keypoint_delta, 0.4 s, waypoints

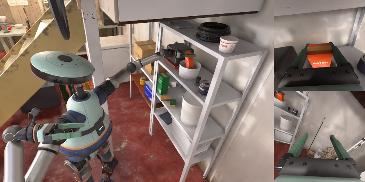R -216 506 440, 98 7 18, 19 -42 -89, 80. L 442 539 1257, 98 7 17, 17 1 -98, 69. Camera 1938, 1 59 81, 100 -1 0

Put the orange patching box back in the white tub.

R500500500 L523505498495525510498526491
